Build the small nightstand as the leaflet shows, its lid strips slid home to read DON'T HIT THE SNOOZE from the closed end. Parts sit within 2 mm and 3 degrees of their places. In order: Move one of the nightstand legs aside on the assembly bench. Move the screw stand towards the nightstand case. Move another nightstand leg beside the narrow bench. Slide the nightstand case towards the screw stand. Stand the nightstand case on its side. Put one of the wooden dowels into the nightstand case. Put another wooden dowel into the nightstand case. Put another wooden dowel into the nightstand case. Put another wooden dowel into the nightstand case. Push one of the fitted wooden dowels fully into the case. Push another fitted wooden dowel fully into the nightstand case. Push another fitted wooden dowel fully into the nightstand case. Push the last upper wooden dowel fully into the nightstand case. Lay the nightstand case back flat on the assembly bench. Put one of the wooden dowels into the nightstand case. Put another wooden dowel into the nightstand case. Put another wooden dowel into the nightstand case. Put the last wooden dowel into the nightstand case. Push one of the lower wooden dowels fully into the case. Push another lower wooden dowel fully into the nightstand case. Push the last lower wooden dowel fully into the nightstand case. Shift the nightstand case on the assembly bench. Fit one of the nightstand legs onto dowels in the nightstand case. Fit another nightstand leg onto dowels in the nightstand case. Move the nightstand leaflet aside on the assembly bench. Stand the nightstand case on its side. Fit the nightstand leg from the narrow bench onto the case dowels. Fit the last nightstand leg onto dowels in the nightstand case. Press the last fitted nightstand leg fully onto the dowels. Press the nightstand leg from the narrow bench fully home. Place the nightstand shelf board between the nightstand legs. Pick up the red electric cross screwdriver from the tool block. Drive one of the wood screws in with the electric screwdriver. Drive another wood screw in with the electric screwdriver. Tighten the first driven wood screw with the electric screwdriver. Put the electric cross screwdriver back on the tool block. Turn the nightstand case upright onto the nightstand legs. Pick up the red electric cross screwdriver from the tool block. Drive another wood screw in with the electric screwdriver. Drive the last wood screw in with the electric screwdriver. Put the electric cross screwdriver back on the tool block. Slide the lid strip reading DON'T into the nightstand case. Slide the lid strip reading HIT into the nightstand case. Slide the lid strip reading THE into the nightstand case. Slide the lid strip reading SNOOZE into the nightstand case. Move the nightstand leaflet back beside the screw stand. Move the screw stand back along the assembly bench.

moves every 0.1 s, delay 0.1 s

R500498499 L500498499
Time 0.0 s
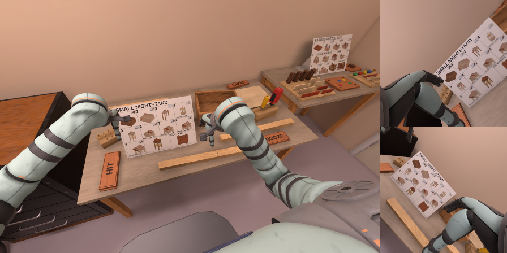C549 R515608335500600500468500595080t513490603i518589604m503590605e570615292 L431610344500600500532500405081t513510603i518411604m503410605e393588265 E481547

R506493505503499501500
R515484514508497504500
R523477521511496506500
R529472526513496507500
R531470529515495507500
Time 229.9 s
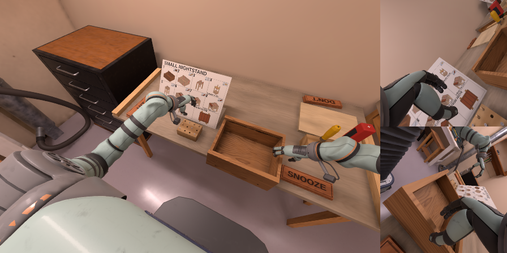C553 R591643317511597520411500545042t513512605i518566606m504567605e618550247 L495626369523594525436534431043t513488604i518433605m504433605e418612295 E527550

R499458498
R499454498
R499451499
R499451500
R499451499
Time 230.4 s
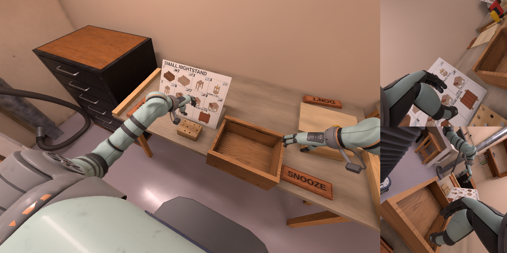C553 R591621317511597520411500545042t513512605i518566606m504567605e619534244 L495626369523594525436534431043t513488604i518433605m504433605e418612295 E527550

R499451499
R500452499
R500454499
R499461499
R499471499
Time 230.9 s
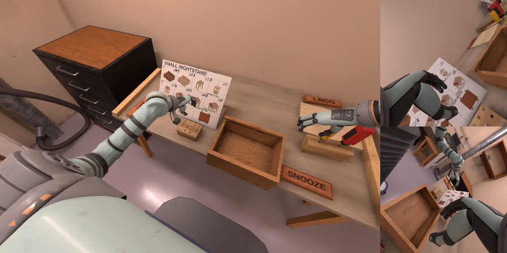C553 R591596317511597520411500545042t513512605i518566606m504567605e617517237 L495626369523594525436534431043t513488604i518433605m504433605e418612295 E527550

R500484499
R500494499
hold
hold
hold
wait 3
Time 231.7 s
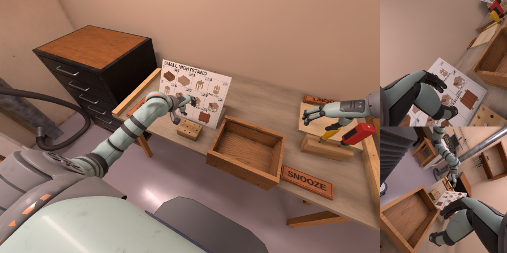C553 R591590317511597520411500545042t513512605i518566606m504567605e616513235 L495626369523594525436534431043t513488604i518433605m504433605e418612295 E527550

R499499499
R494500502502499502500
R485502508505498504500
R475504514508497506500
R465505519511496508500
R456504522514496511500
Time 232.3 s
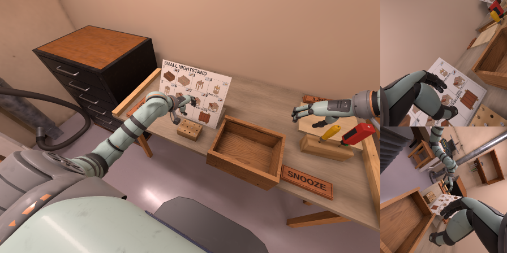C553 R582592322503596529410490542042t513512605i518567606m504567605e617517238 L495626370523594525436534431043t513488604i518433605m504433605e418612295 E527550

R452501525517498514500
R451497526519501516500
R454493525519506518500
R464489524518511519500
R479487523516517519500
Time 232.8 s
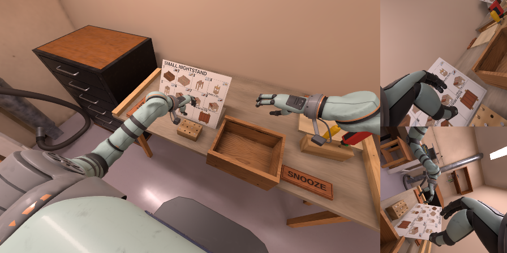C553 R557591337480580557418455536042t513512605i518567606m504567605e619539245 L495626369523594525436534431043t513488604i518433605m504433605e418612295 E527550

R496488520513522518500e498569493
R515492515508526517500e495574484
R535502508502529516500e491575476
R551513499496531514500e487571469
R562524488491531512500e482566463
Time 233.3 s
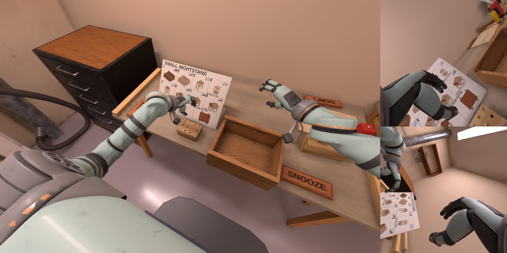C553 R564588346489566574458429557042t513512605i518567606m504567605e618573240 L495626369523594525436534431043t513488604i518433605m504433605e418612295 E527550

R567534476487528510500e479560459
R567541465484525508500e477552457
R563545456483522507500e475543457
R555544451483518507500e475534459
R546542450484514506500e477527463
